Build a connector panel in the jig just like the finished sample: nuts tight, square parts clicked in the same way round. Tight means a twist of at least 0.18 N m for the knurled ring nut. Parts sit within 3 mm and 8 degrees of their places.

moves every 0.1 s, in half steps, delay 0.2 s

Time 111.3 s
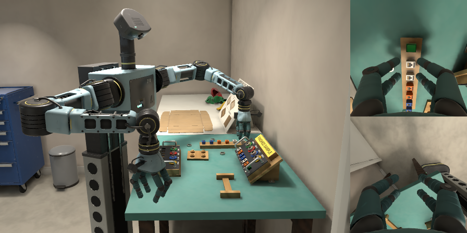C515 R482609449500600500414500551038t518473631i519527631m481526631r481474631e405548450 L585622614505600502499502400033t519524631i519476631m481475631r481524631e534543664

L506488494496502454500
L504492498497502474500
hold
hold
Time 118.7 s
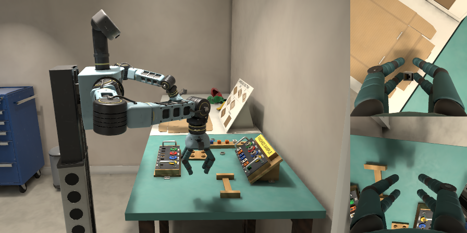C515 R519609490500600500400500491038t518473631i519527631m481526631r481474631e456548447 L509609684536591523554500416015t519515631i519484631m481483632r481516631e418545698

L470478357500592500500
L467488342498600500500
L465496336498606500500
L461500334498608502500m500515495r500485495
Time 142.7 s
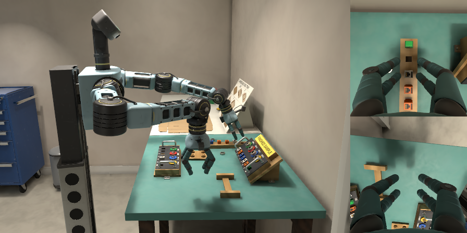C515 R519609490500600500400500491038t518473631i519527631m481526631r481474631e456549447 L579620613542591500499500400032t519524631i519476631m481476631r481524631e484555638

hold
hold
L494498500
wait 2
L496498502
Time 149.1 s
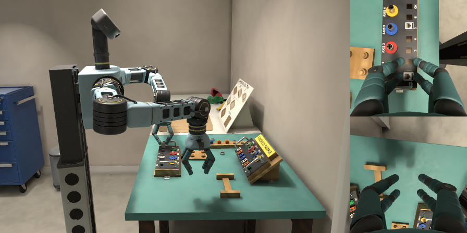C515 R519609490500600500400500491038t518473631i519527631m481526631r481474631e456548447 L484618587500591458400500501015t519516631i519485631m481483631r481516631e462549681

L498506502m500514495
L498510504500498500500r500486495
L498512504
L498512504m500515495
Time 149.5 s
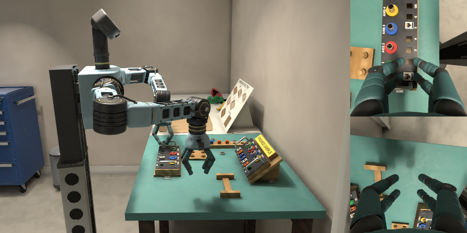C515 R519609490500600500400500491038t518473631i519527631m481526631r481474631e456548447 L484619587500591458400500501015t519516631i519485631m481483632r481516631e462549681

L496510502
Lr500485495
Lm500515494
hold
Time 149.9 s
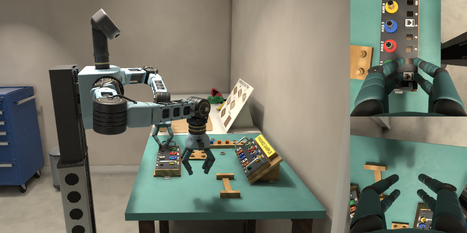C515 R519609490500600500400500491038t518473631i519527631m481526631r481474631e456548447 L484621587500591458400500500015t519516631i519485631m481483632r481516631e462550681

Lr500485494
Lm500515494
Lr500484494
L498502502m500516494
L498506502
L498510502
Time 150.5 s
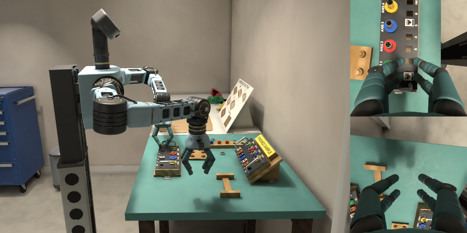C515 R519609490500600500400500491038t518473631i519527631m481526631r481474631e456548447 L484621587500591458400500500015t519516631i519485631m481484632r481517632e462550681

L498510500m500516493r500484493
L498508500t500509500i500491500m500506495r500493495
Lm500505495r500495495
L498502502m500503495r500496495
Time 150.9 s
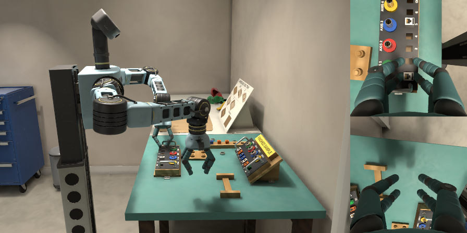C515 R519609490500600500400500491038t518473631i519527631m481526631r481474631e456548447 L484622587500591458400500500015t519516631i519485631m481484632r481517632e462551681

Lm500503497r500497497
Lm500501498r500499498
Lm500500499r500500499
Lm500499500r500501500
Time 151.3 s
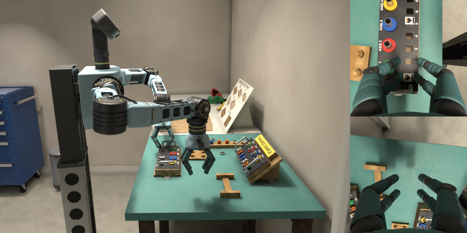C515 R519609490500600500400500491038t518473631i519527631m481526631r481474631e456548447 L484623587500591458400500500032t519524631i519476631m481482628r481517628e462551680

Lm500498501r500502501
L498496502m500497502r500503502
L498488502m500496502r500504502
L498480502m500496502r500505502
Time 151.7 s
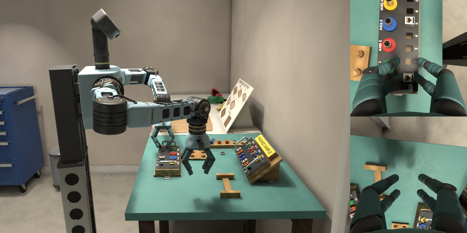C515 R519609490500600500400500491038t518473631i519527631m481526631r481474631e456548447 L484623587500591458400500500033t519525631i519476631m481481628r481519628e462551680

L498476500
L498478500m500498501
hold
hold
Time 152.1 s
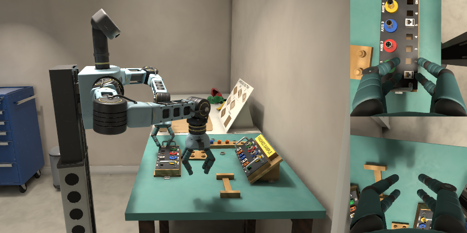C515 R519609490500600500400500491038t518473631i519527631m481526631r481474631e456548447 L484620587500591458400500500033t519525631i519476631m481477630r481523630e461550681

Lm500499500
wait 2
L488500501
L476502501e498492504
L466504501e496496504
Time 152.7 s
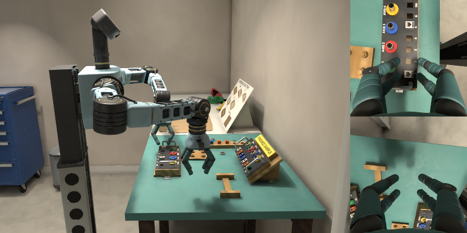C515 R519609490500600500400500491038t518473631i519527631m481526631r481474631e456548447 L484619587500591458400500500033t519525631i519476631m481476631r481524631e461549681

L462506498
L470510499
L480516499
L492514502
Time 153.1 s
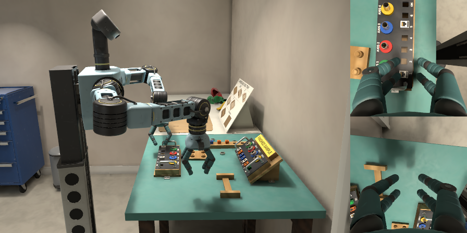C515 R519609490500600500400500491038t518473631i519527631m481526631r481474631e456549447 L480619587500591458400500500033t519525631i519476631m481476631r481524631e461549682

L494514502
L496514502m500502501
hold
hold
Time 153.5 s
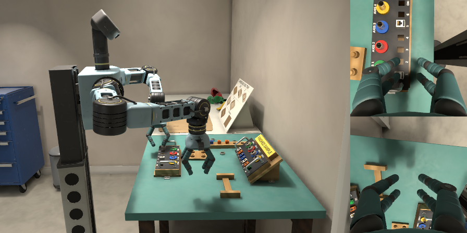C515 R519609490500600500400500491038t518473631i519527631m481526631r481474631e456548447 L478621587501591458400501500033t519525631i519476631m481474630r481524631e461550682

L498502502m500502502
L500492502498498504500
L516474507498490504500
L538460512498480502500m500502501
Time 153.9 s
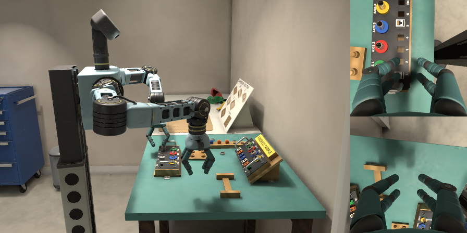C515 R519609490500600500400500491038t518473631i519527631m481526631r481474631e456548447 L478621587502591458400502500033t519525631i519476631m481474630r481524631e461550682

L571452519500464502500m500501500
L603456528500448500500m500500499
L635470536500432500500m500499499e506482494
L654484543500422500500e517488487
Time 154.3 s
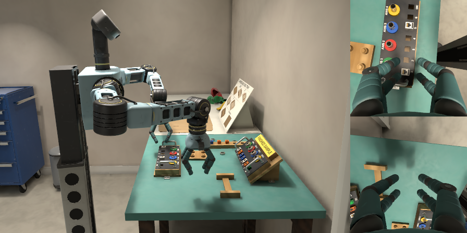C515 R519609490500600500400500491038t518473631i519527631m481526631r481474631e456549447 L484616588504591458400500491033t519525631i519476631m481476632r481524631e459548683

L666492547500418498500e525492479
L670496549500416498500e533496469
L670498551500414496500e540498462
L670498551500412496500e548498448
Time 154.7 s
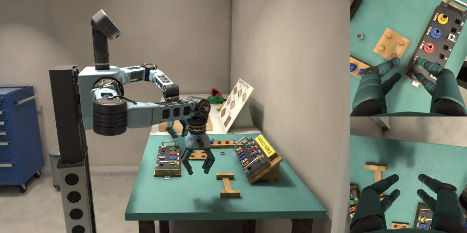C515 R519609490500600500400500491038t518473631i519527631m481526631r481474631e456548447 L508612595519591463412499452033t519525631i519476631m481476631r481524631e462545681

L670496551500412496500
L668498551500414496500
L658504551500418496500
L644514546502424496500
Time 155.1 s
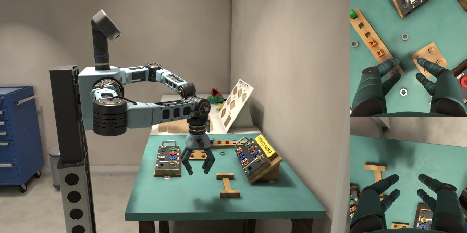C515 R519609490500600500400500491038t518473631i519527631m481526631r481474631e456549447 L536612603534591476444499417033t519525631i519476631m481476631r481524631e469545673

L616526539502438496500
L589536530502452496500
L555538520502468496500
L530534511
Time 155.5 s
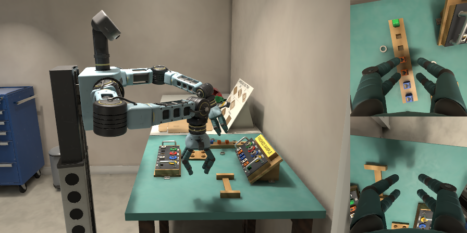C515 R519609490500600500400500491038t518473631i519527631m481526631r481474631e456549447 L561614611540591493484499401033t519525631i519476631m481476631r481524631e478548660

L512522506
L504512504500496498500
L500504502500498498500
hold
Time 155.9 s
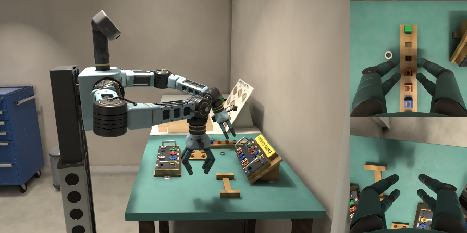C515 R519609490500600500400500491038t518473631i519527631m481526631r481474631e456549447 L568620613541591499497500400033t519525631i519476631m481476631r481524631e481552653

hold
hold
L498504502
L498512502
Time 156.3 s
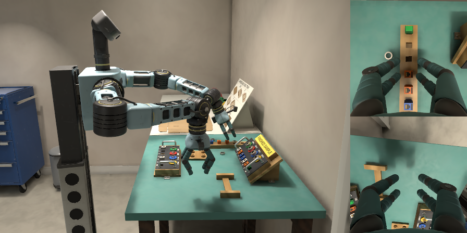C515 R519609490500600500400500491038t518473631i519527631m481526631r481474631e456549447 L568620613542591499498500400033t519525631i519476631m481476631r481524631e481552652

L498524500
L498530500500498500500
L498528502
L498520502t500495500i500505500m500505500r500496500
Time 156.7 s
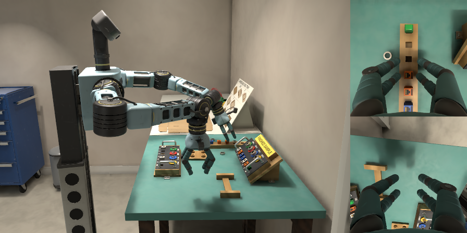C515 R519609490500600500400500491038t518473631i519527631m481526631r481474631e456549447 L569623613542591499498500400033t519525631i519476631m481476631r481524631e481553652

hold
Lt500495500i500505500r500496500
Lt500495500i500505500m500505500r500496500
Lt500495500i500505500m500505500r500496500
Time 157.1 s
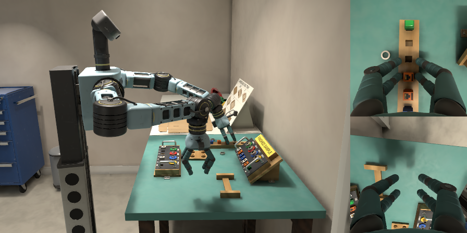C515 R519609490500600500400500491038t518473631i519527631m481526631r481474631e456549447 L569626613542591500499500400025t519521631i519479631m481479631r481521631e481555650

Lr500496500
Lt500498499i500503499m500503499r500497499
Lt500495497i500509496m500510496r500490496
Lt500492496i500514494m500516494r500485494
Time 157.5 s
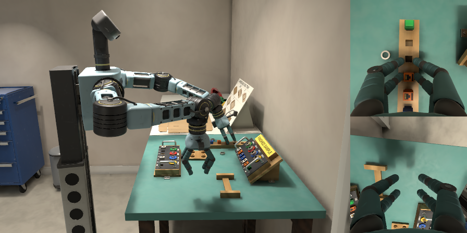C515 R519609490500600500400500491038t518473631i519527631m481526631r481474631e456549447 L569626613542591500499500400015t519516631i519484631m481483631r481518631e481555650

L498494502i500512495m500514494
L498486502t500494498i500509496m500516493r500484494
L498474502t500498499i500504498r500485494
L496462500t500501501i500499501m500510496r500490497
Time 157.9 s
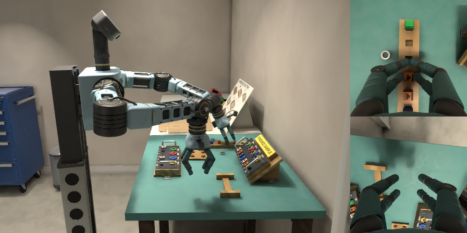C515 R519609490500600500400500491038t518473631i519527631m481526631r481474631e456549447 L569626613542591500499500400000t519509627i519495626m481484630r481517630e481555650

L486450495500506500500t500506503i500491504m500502500r500498500
L472444491500514500500m500502499
L447446480500528500500t500505503i500491504m500501501r500498501
L419452469500544500500r500497500
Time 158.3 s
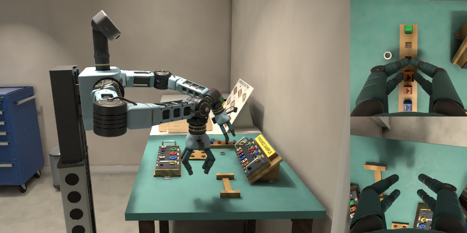C515 R519609490500600500400500491038t518473631i519527631m481526631r481474631e456549447 L568620613542591499498500400004t519512629i519492628m481483631r481518631e481553652

L388468455500560500500i500497501r500496500
L364480446500572500500m500503500r500495499
L348490442500580502500e457488568
L342496437498584502500m500504499r500495499e457490560
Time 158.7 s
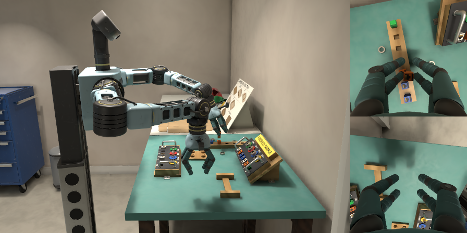C515 R519609490500600500400500491038t518473631i519527631m481526631r481474631e456549447 L555613607542590489473501404014t519515631i519485631m481482632r481518632e477548662

L338500437500588504500
L336500437500588504500m500505498r500495499
L334500437500588504500m500506498
L334502439498586504500
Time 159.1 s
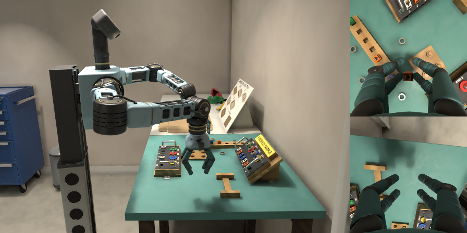C515 R519609490500600500400500491038t518473631i519527631m481526631r481474631e456548447 L530612596533590472433502426014t519515631i519485631m481482632r481517632e470545672

L338504441498586502500m500506498r500494498
L344506443500582502500e500504502
L362510450500574502500m500507498e508504492
L384516459500562504500e513506487
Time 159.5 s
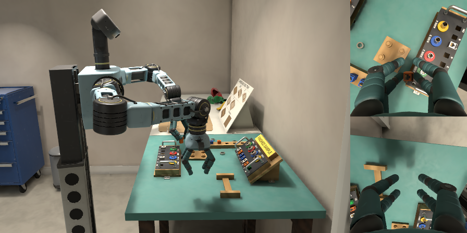C515 R519609490500600500400500491038t518473631i519527631m481526631r481474631e456548447 L504613586516591461406501465014t519515631i519485631m481483632r481517632e466546677

L417522473500544504500m500507497r500493497
L447524484498528502500m500508497
L470520493
L486516497r500492497
